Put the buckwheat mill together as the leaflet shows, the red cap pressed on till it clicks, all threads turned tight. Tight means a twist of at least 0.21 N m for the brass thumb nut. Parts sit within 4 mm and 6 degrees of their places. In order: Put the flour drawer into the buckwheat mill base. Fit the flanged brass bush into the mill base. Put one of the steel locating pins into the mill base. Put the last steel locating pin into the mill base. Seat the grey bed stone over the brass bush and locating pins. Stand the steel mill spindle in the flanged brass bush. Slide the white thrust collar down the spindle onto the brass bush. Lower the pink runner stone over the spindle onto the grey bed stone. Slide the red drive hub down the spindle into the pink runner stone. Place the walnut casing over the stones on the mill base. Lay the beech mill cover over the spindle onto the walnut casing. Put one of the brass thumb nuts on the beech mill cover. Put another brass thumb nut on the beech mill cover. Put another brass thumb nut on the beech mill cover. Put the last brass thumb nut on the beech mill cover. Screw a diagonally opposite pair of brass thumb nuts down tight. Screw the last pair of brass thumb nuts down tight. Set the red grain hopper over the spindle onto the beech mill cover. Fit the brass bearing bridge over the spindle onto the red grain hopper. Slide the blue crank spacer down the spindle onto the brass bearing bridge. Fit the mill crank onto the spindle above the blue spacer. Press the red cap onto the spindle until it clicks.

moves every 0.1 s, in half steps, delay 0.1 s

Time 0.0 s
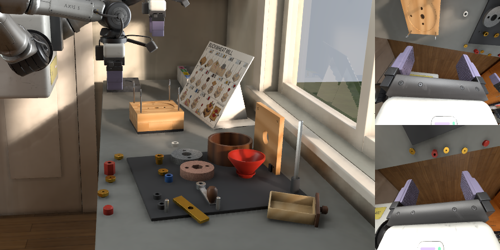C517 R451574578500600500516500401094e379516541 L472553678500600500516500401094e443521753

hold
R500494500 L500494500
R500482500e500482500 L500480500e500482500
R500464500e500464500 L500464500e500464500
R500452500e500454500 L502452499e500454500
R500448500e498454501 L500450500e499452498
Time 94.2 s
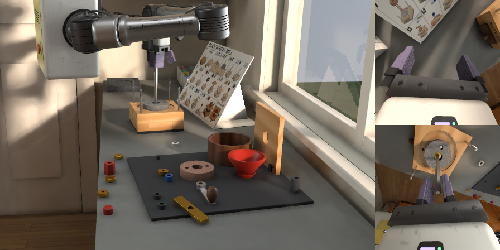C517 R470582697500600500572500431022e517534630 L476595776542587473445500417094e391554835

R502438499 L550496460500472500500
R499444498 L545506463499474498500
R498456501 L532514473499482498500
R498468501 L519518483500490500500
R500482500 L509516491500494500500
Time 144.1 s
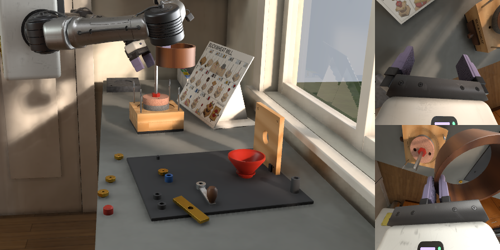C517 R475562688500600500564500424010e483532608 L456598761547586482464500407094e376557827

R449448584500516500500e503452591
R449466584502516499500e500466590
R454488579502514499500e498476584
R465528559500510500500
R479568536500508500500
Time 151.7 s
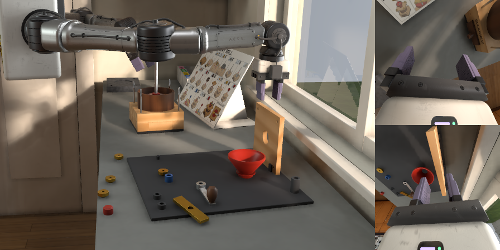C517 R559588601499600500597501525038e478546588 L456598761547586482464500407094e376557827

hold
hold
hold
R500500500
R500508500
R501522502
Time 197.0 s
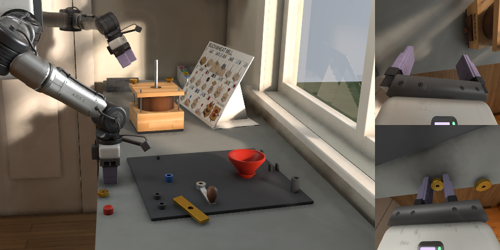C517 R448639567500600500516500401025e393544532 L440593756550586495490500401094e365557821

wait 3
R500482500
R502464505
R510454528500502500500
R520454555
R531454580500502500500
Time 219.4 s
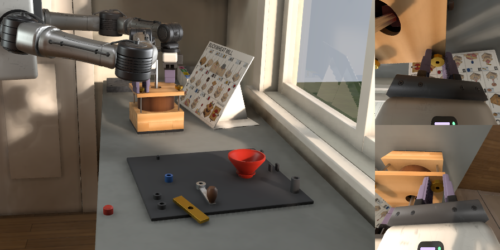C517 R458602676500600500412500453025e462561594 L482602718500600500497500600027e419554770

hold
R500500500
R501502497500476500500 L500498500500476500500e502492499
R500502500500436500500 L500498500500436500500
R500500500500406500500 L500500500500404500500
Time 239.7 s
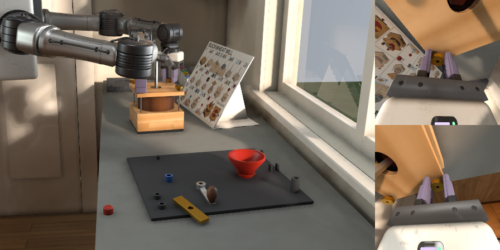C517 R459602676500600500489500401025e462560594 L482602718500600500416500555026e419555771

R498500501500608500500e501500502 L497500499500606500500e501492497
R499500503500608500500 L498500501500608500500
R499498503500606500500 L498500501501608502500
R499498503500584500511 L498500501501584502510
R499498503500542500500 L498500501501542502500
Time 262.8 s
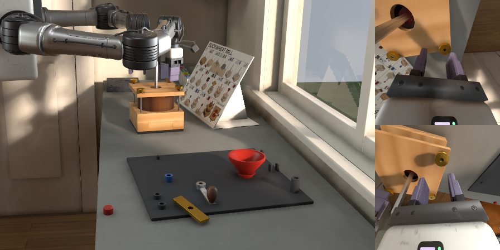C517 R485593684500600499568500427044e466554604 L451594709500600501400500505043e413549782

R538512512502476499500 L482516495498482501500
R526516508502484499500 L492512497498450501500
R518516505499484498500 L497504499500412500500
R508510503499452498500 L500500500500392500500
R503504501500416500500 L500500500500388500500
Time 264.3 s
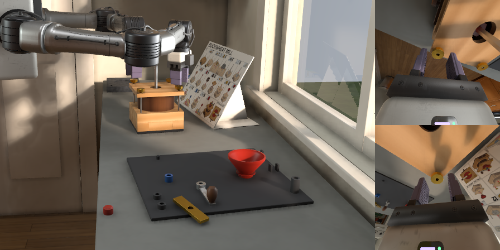C517 R492596685500600500521500598044e466554608 L449596709500600500546500411043e413553782

R498500501500394500500e501494502
R500500500500394500500
R500498500500394500500
R500500500500402500500
R500500500500438500500
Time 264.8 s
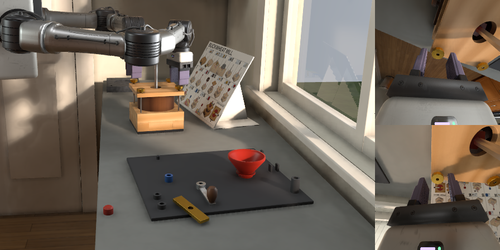C517 R492596685500600500432500574044e466553608 L449596709500600500546500411043e413553782

R500500500500476500500
hold
hold
R500510500 L500510500
R498520501 L502518499
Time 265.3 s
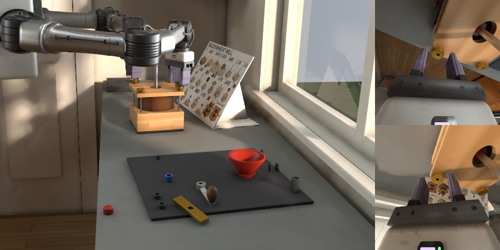C517 R492597685500600500425500566044e466553608 L449597709500600500546500411043e413553782

R497524499e500506500 L499524498
R500522500e500504500 L499522498
R502518499e500504500 L500520500
R500514500 L502514499
L500508500
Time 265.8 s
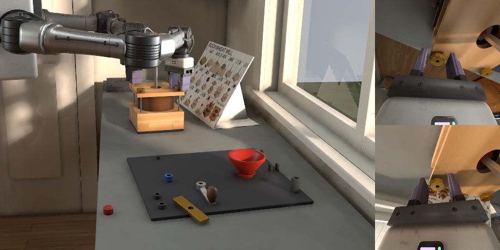C517 R491602685500600500425500566044e466555607 L449602709500600500546500411043e413557782

hold
hold
R500500500500500500460 L500500500498500501460
R500500500500500500460 L500500500498500501460
R500500500500500500460 L500500500500500500460
hold
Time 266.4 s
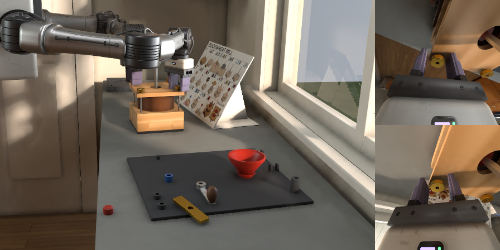C517 R491602685500600500425500566043e466555607 L449602709500600500546500411043e413557782

R500500500500500500462 L500498500500500500460
hold
hold
hold
R500500500500508500500 L500500500500508500500e502488499
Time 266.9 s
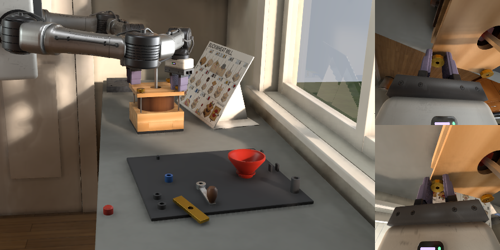C517 R491602685500600500425500566025e466555607 L449602709500600500546500411025e413557782

R500500500500544500500 L500500500500544500500e502486499
R500500500500582500500 L500500500500584500500
R500500500500602500500 L500500500500602500500
R500500500500606500500 L500500500500606500500
R500500500500608500500e499502498 L500500500500608500500
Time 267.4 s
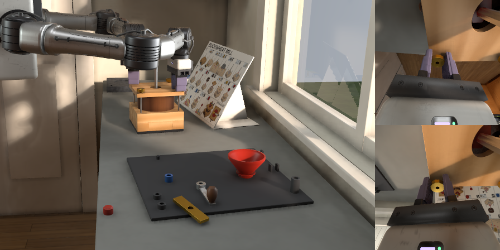C517 R491602685500600500466500594025e466556607 L449602709500600500497500400025e413555782

R500500500500608500500 L500498500500608500500
R500500500500608500500 L500498500500606500500
R500500500500608500500 L500498500500606500500e498490505
R500500500500606500500 L500498500498608501500
R500500500500606500500e500500500 L500498500498608501500
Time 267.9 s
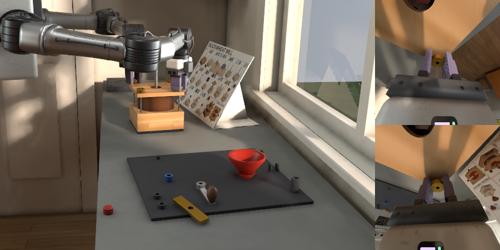C517 R491602686500600500567500574025e466558608 L449602709500600500411500455025e413553782

R500500500500608500500 L500498500500608500500
R500500500500608500500 L500498500500608500500
R500500500500608500500 L500498500498606501500
R500500500500606500500e500502500 L500498500498606501500e499490503
R500500500500606500500 L500498500500608500500
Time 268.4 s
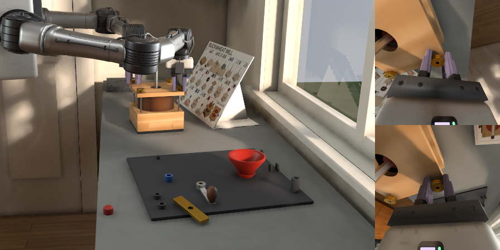C517 R492602686500600500599500485025e466559608 L449602709500600500413500549025e413552782

R499500498500608500500 L500498500500608500500
R499500498500608500500 L500498500500606500500
R497500499500606500500e500502500 L500498500500606500500
R498500501500606500500 L500498500500608500500
R498500501500600500500 L500498500500600500500
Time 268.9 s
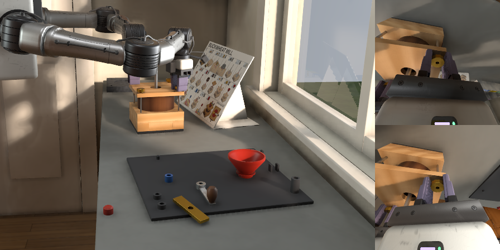C517 R492602685500600500543500410025e466560608 L449602709500600500493500600025e413552782

R498500501500564500500 L500498500500564500500e499492503
R498498501500524500500
L500498500500504500500
hold
R498498501500500500511 L500498500500500500511
hold
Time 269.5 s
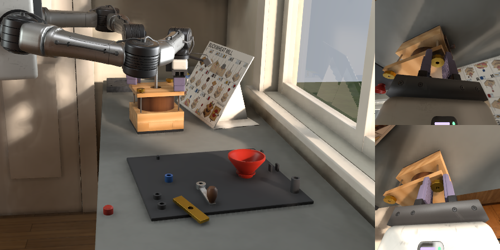C517 R492602685500600500506500400025e466561608 L449602709500600500531500595025e413551782

hold
hold
hold
hold
R500502500498492501500 L500500500500492500500
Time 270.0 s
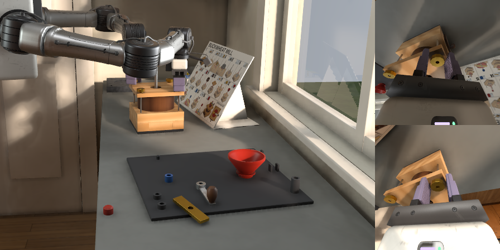C517 R491602686500600500506500400036e466561608 L449602709500600500531500595036e413551782

R500500500500456500500 L500500500500456500500
R500500500500416500500 L500500500500418500500
R501500497500396500500e501490497 L500500500500398500500
R500500500500394500500 L500500500500394500500
R500498500500392500500 L501500502500392500500e500498500
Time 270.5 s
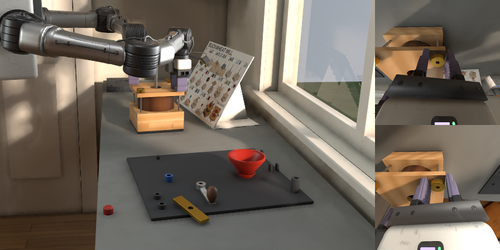C517 R491602685500600500561500421036e466560608 L449602708500600500472500596036e413552782

R500500500500392500500 L500500500500392500500
R500500500500392500500 L500500500500392500500
R500500500500394500500e501494502 L500500500500394500500
R500500500500394500500 L500500500500392500500
R500500500500392500500 L500500500500392500500
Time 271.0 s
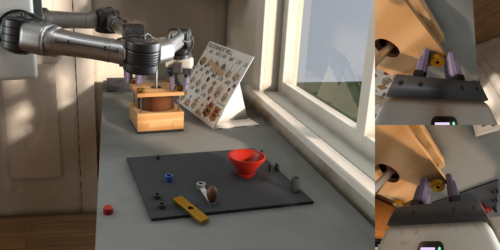C517 R491602685500600500600500507036e466558608 L449602709500600500405500530036e413553782

R500502500500392500500e502492499 L500502500500394500500e498502501
R500500500500394500500 L500500500500394500500
R502498499500394500500 L500498500500392500500
R500500500500392500500 L500500500500392500500
R500500500500392500500 L500500500500394500500e500502500
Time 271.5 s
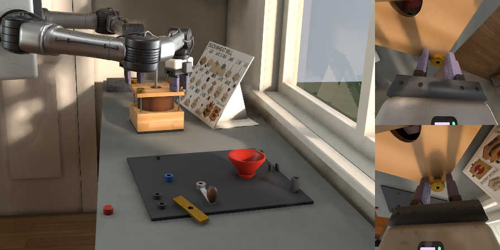C517 R492602685500600500550500587036e466557608 L449602709500600500422500437036e413554782

R498500501500392500500e501492502 L500500500500394500500
R500500500500394500500 L500500500500392500500
R500500500500394500500 L500500500498392501500
R500502500500394500500 L500500500498394501500
R500500500500400500500e501490497 L500500500500400500500
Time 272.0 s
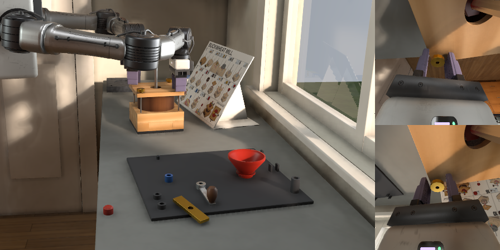C517 R491602685500600500455500590036e466556608 L449602709500600500509500400036e413556782

R500498500500436500500 L500500500500436500500e500502500
R500498500500476500500 L499500498500476500500
R500498500 L500498500
R500502500500500500464 L498502501501500502464
hold
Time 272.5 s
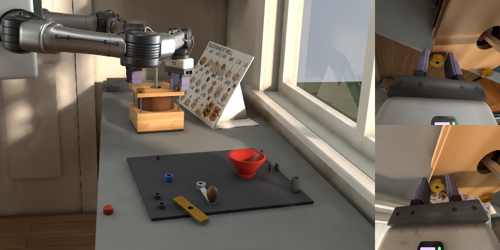C517 R491602685500600500425500566036e466554607 L449602709500600500546500411036e413556782

hold
hold
hold
hold
R500500500500508500500 L500500500500508500500
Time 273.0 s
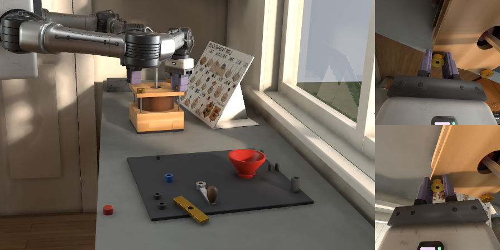C517 R491602685500600500425500566025e466554607 L449602709499600500546500411025e413556782

R500500500500544500500 L500500500500544500500
R500500500500582500500 L500500500499584498500
R500500500500602500500 L500500500499602498500
R500500500500606500500 L500500500500606500500e502490499
R500500500500608500500 L500500500500608500500
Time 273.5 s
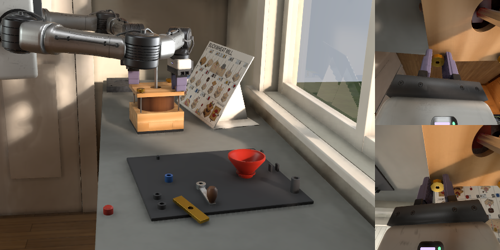C517 R491602685500600500475500597025e466556608 L449602709500600500488500401025e413555782

R500500500500608500500 L500500500500608500500
R500500500500608500500e499500498 L500500500500608500500
R500500500500606500500 L500500500498606501500
R500500500500608500500 L500500500498606501500
R500500500500608500500 L500500500500606500500e499492503
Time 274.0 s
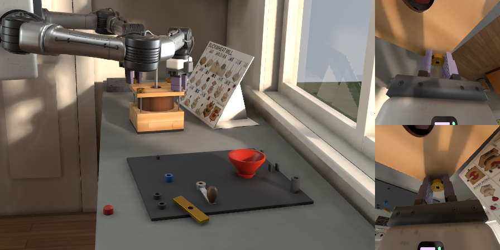C517 R491602685500600500567500574025e466557608 L449602708500600500411500455025e413554782

R500500500500608500500 L500500500500608500500
R500500500500608500500 L500500500500608500500
R500500500500606500500e501502502 L500500500500608500500
R500500500500606500500 L500500500500608500500e499492503
R500500500500608500500 L500500500500608500500
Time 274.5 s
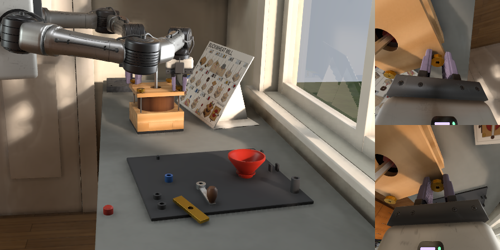C517 R492602686500600500599500486025e466558608 L449602708500600500413500549025e413552782

R500500500500608500500 L500500500500608500500
R500500500500606500500 L500500500500606500500
R498500501500606500500 L500500500500606500500
R498500501500608500500e501504502 L500500500500606500500
R498500501500600500500 L500500500500600500500e499492503
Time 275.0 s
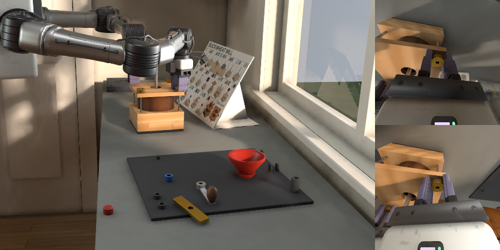C517 R492602685500600500543500410025e466560608 L449602709500600500492500600025e413552782

R498500501500564500500 L500500500500564500500
L500500500500526500500
hold
hold
R498500501500500500511 L500500500500498500511
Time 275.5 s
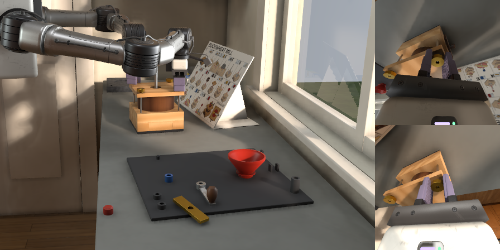C517 R492602685500600500506500400025e466560608 L449602709500600500531500595025e413551782

hold
hold
hold
R502500499498492501500 L500500500500494500500
R502500499500456500500 L500500500500458500500
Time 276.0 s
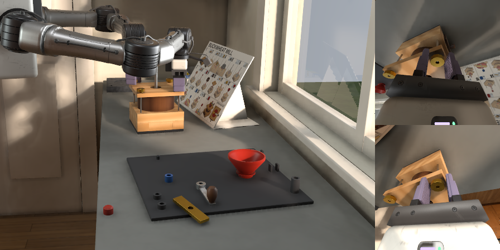C517 R491602685500600500508500400036e466560608 L449602709500600500529500596036e413551782

R500500500500416500500 L500500500500418500500
R499500498500396500500 L500500500500396500500e499500503
R500498500500394500500 L500500500500392500500
R500498500500394500500e502490499 L500498500500392500500
R500498500500392500500 L500498500500392500500
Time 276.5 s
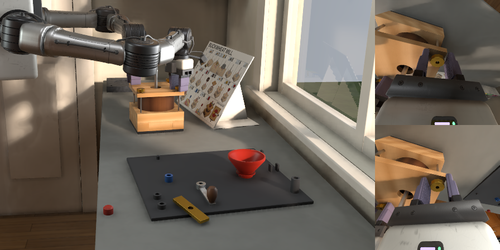C517 R491602686500600500581500442036e466559608 L449602709500600500445500583036e413552782

R500502500500392500500 L500500500500394500500
R500502500500392500500 L500500500501394502500e500500500
R500500500500394500500 L500500500501394502500
R500498500500394500500 L500500500500392500500
R500500500500392500500 L500502500500392500500
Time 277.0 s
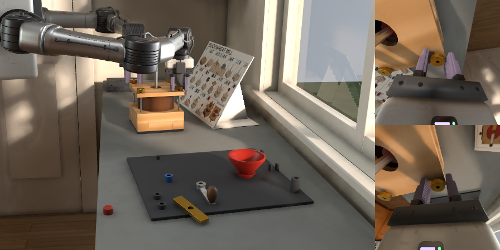C517 R491602685500600500593500535036e466558608 L449602709500600500400500501036e413553782

R500500500500392500500e502490499 L500502500500392500500e498502501
R500500500500394500500 L500500500500392500500
R500498500500394500500 L500498500500394500500
R500500500500392500500 L500500500500394500500
R500502500500392500500 L500500500500392500500
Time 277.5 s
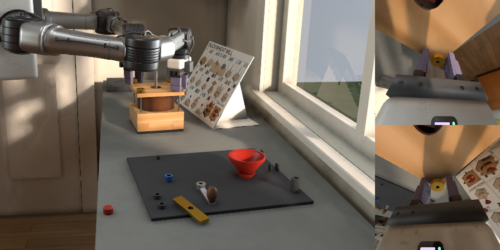C517 R491602685500600500522500598036e466557608 L449602709500600500444500417036e413555782

R500502500500392500500e500492500 L500500500500392500500e499502503
R500500500500394500500 L500500500500394500500
R500498500500394500500 L500500500500394500500
R500500500500400500500 L500500500500400500500
R500500500500436500500 L500500500500436500500
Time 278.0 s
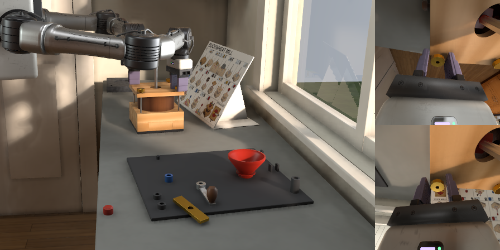C517 R491602685500600500439500579036e466556608 L449602709500600500528500404036e413556782

R500500500500476500500 L500500500500476500500
R500500500500496500500 L500500500500496500500
R500500500500500500464 L500500500500500500464
hold
hold
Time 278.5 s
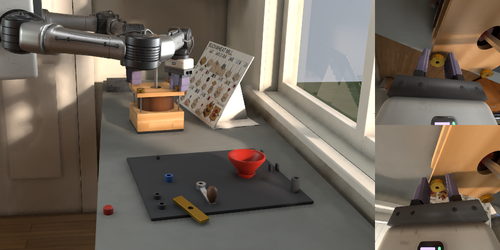C517 R491602685500600500425500566034e466556608 L449602709500600500546500411036e413557782

hold
hold
hold
hold
hold
R500500500500508500500 L500500500500508500500
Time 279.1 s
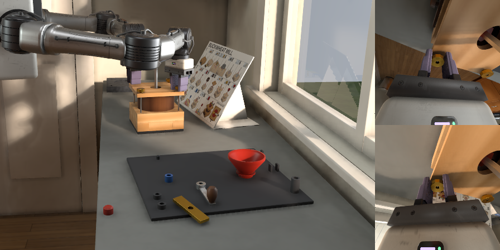C517 R491602685500600500425500566025e466556608 L449602709500600500546500411025e413557782

R500500500500544500500e500496500 L500500500500544500500e501490502
R500500500500582500500 L500500500500582500500
R500500500500602500500 L500500500500602500500
R500500500500606500500 L500500500500606500500
R500500500500608500500e500500500 L500500500500608500500
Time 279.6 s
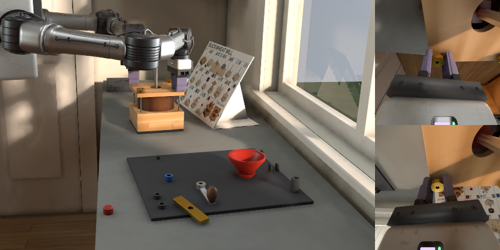C517 R491602685500600500475500597025e466557608 L449602708500600500488500401025e413555782

R500500500500608500500 L500500500500608500500
R500500500500606500500 L500500500500606500500e499490503
R500500500500606500500 L498500501500606500500
R500498500500608500500 L501500502500608500500
R500498500500608500500 L501500502500608500500
